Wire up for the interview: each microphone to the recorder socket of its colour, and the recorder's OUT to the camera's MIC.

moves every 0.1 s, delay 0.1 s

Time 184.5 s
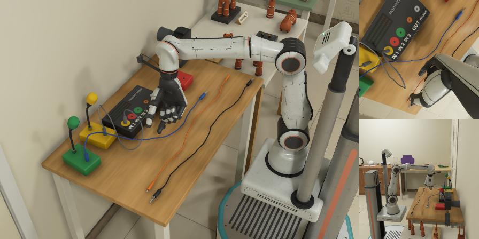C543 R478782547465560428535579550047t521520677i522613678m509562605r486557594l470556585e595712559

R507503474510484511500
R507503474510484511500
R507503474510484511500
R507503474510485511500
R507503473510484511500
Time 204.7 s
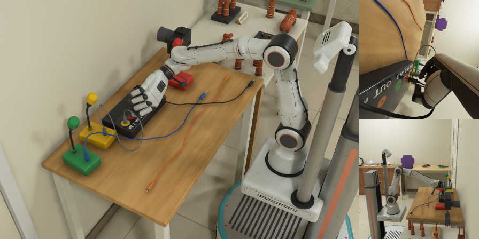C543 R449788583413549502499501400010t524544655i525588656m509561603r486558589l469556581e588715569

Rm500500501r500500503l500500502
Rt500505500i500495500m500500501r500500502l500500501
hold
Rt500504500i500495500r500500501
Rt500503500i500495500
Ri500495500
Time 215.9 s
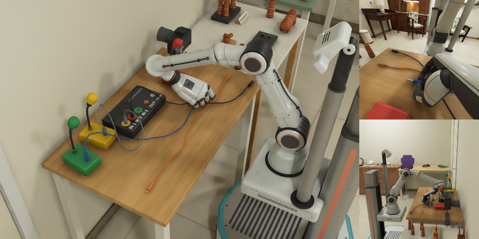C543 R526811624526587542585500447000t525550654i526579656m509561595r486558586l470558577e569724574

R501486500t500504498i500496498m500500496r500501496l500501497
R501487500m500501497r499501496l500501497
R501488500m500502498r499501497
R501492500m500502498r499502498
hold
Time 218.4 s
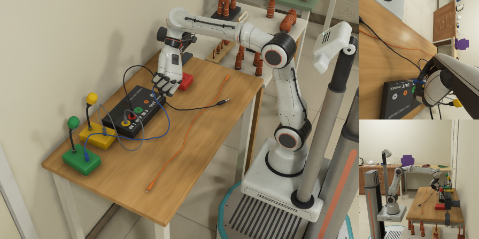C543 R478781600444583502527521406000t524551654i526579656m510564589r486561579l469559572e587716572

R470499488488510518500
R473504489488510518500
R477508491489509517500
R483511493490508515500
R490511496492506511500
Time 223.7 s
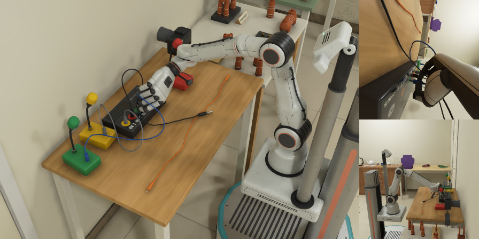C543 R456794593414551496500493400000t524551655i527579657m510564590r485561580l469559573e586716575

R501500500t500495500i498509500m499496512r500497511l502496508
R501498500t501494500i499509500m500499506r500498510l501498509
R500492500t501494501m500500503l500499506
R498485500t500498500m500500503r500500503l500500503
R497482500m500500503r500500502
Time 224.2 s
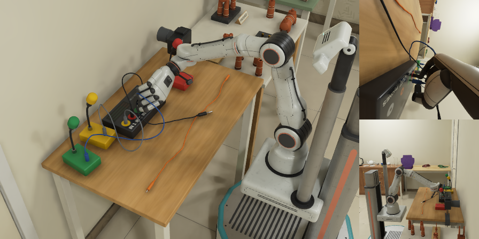C543 R456792593414551496500493400010t525544655i525589657m509561601r486557592l469556584e586716574

R498484500i500499500m500500503
R499490500i500499500m500501503r500501501
Rm500501502
hold
Rt500502500i500497500
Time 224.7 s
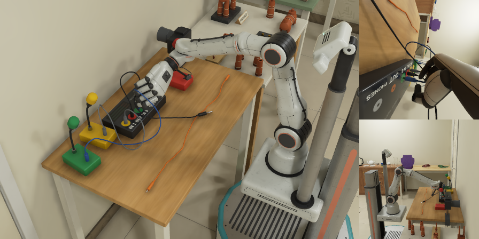C543 R455787593414551496500493400010t524545654i525589657m509562605r486557594l470555584e587716574

Rt500505500i500495500
Ri501495500
Rt500503500i501495500
Rt500502500i501495500
Rt500502500i500495500
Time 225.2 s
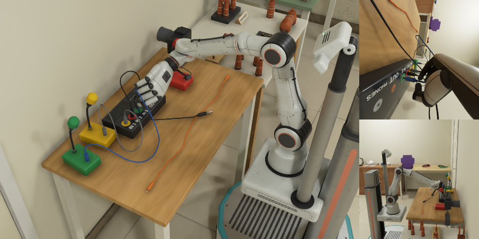C543 R455787593414551496500493400002t524550654i526583657m509562605r486557594l470555584e587716574

Rt500503500i500495500
Rt500504500i500494500
Rt500504500i501494499
Rt500504500i501494499
Rt500504500i501497499
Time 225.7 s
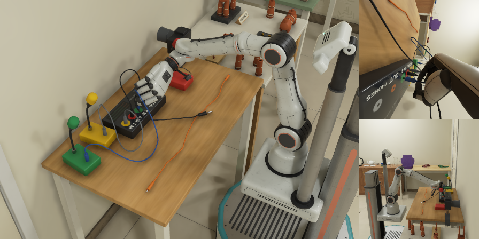C543 R455787593414551496500493400000t525554655i526576658m509562605r486557594l470555584e587716574

Rt500501499
Rt501508495i502490494m500500498r500500497l501500498
Rt501513493i502485491m500499495r500500496l501501496
R501500500r500500496
R502504500m500500495r500500496l501501496
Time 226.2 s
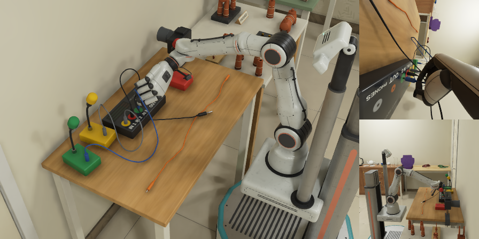C543 R455787593414551497500493400000t525555654i526574657m509561602r486557591l470556581e587716574

R502509500m500500495r500500496l501501497
R502513500t502514493i503486491m500500496r500500496l500501497
R502516500t503516492i504483490m500500496r500501496l500501497
R503518500t503519490i504481488m500500496r500501496l500501497
R503517500t504521489i505479486m500500496r500501496l500501497
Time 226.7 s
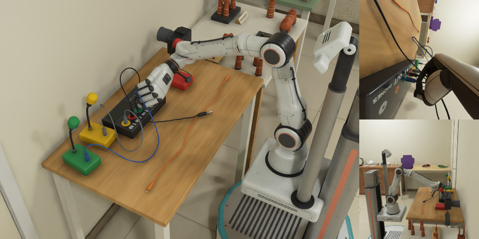C543 R455790592414551497500493400000t524556654i526574657m510561595r486558585l470558576e586716574

R503515500t505523487i505476484m500501496r499501496l500501497
Rt507524487i505475483r499501497
Ri506475483m500502498r499502498
hold
Rt508521488i505477484r500502499
Rt508519490i505479486
R502511500t507516492i504482489m500500501r500501501l500500501
R501504501t507513494i503484491m500500502r500500502
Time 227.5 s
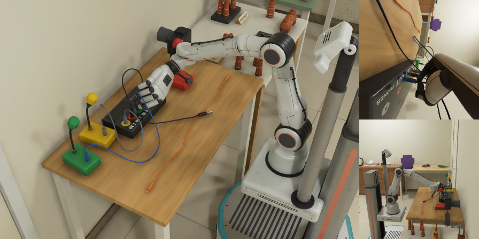C543 R455791592414551497499493400000t519557653i527574657m510564589r486561580l469559573e586716574

R500497501t507511495i503487492m499499503r500499502l501499502
R500495501t506508496i502489494m499499504r500499503l501499503
Rt505507497i501490495
R501496501t504503498i501496496m500500503r500499503l501499503
Rt503495500i499506499m500500507r500497505l501498504
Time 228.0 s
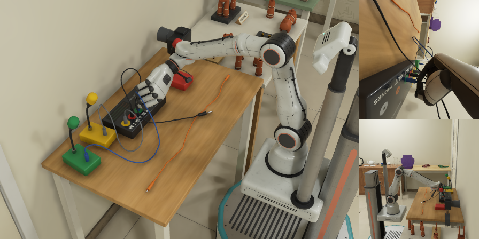C543 R455790592414552496500493400000t521557654i527574657m509562594r486560584l469558576e586716574

Rt503490501i498513500m500500506r500499504l500499503
Rt502490501i499513501r500500503l500499502
Ri499508500m500500503r500500504l500500502
Rm500500503r500500505l501500502
Rm500500503r499500506l501500502
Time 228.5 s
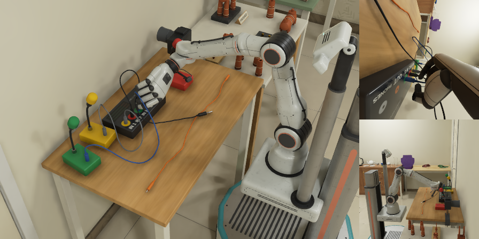C543 R455790593414551497500493400009t525546655i525588657m509562601r486558589l469556580e587716574

R502499500t500499500i500501500m500500503r499499506l500500502
R506497500t500498500i500502500r500499505l500500502
R512496500m500500502
R519494500l501499501
R522492501
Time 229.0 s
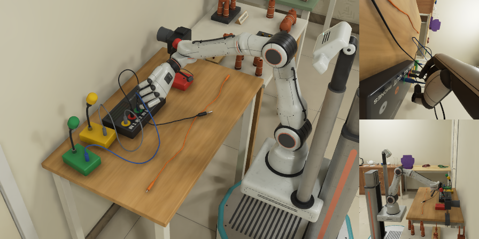C543 R458789593414551497500493400012t525543655i525590656m509562605r486556598l469556584e588715573

R520493501r500500498
R514495500r500500497
R507498500
Rr500500498
Rr500501498
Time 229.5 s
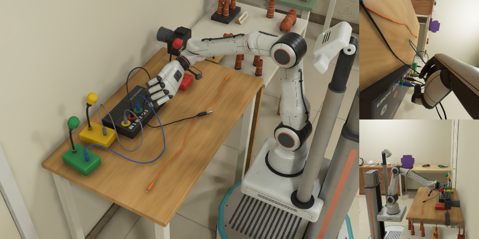C543 R466786593414551497500493400013t525542655i525591656m509562605r486556596l470555584e595713570

hold
hold
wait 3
R510496500t500502499i500499499
R521492500500501500500t500507498i500494498m500500497r500500497l500501498
R530489500498503499500t500502500i500499500m499500500r500499500l500500501
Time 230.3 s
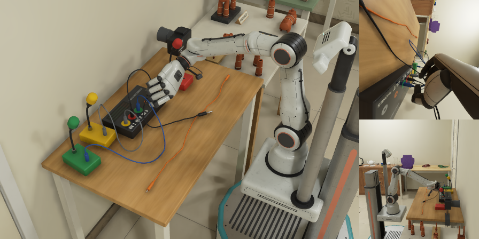C543 R467786593414551496500493400012t525543655i525591656m509562605r486557594l470555584e596713569

R532488498495505497500t501506498i501494498m500500498r500500498l500500499
R523489492491509494500t500498501i500500501m500500502r500500501l500500501
R512491485488513492500t500501499i500497499m500501500r500501500l501500500
R505493478486514492500t499497501i499502501m500500502r500500502l501500501
R503494475485514492500r500500501
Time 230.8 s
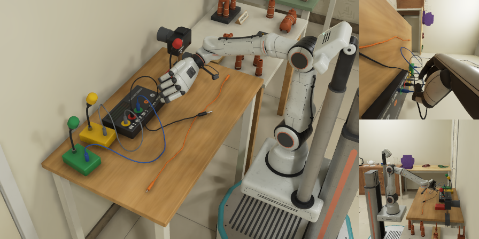C543 R480781589418557502484481403006t525547654i525586655m509562604r486557593l470556584e609711559

R500497472485514492500i500502501
R497500470485514493500
R495504469485514493500
R494506468484514492500
R492508468485513493500
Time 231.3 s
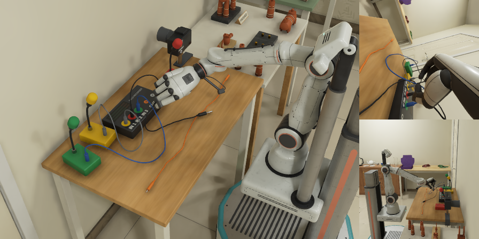C543 R479781574429570504455459420008t524545654i525588656m509561605r486557594l470555584e621712552

R491510469485513493500
R491511469485514493500
R491512469485514493500
R493511470485514493500
R495512469485514492500
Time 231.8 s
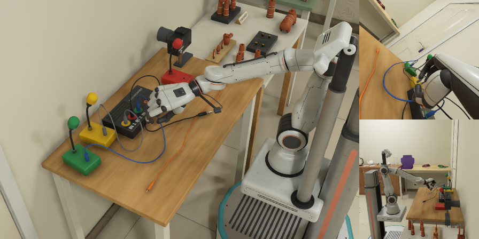C543 R475787557441581500430449449009t524545654i525588656m509562605r486557594l470555584e626712553

R497510470486514492500
R499509470486514492500
R501508471486514492500
R501508472487514491500
R502507473487513490500
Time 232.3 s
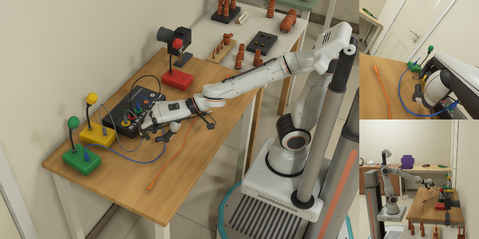C543 R473794539454588490413453486009t524545654i525588656m509562605r486557594l470555584e626712558

R503507473486513490500
R503507474487513489500
R503507475487513489500
R504507475487513489500
R504507475487512489500
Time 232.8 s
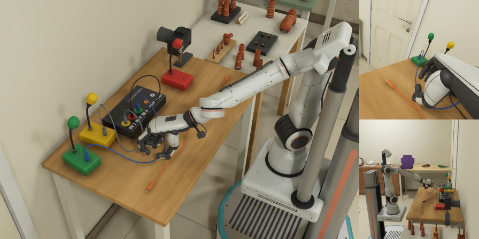C543 R475799524468592477406472520009t524545654i525588656m509562605r486557594l470555584e621712560

R503508476488511489500
R502508480489510489500
R502505485492507492500
R502503490495504495500
R501501496497502498500
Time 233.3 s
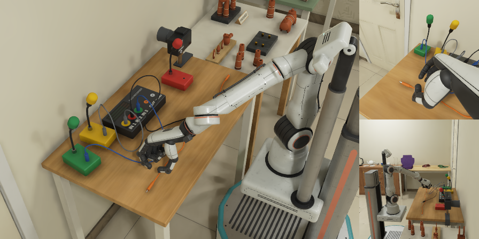C543 R477803511479590463410497543009t524545654i525588656m509562605r486557594l470555584e613711558

hold
R501499501500500500500
hold
hold
hold
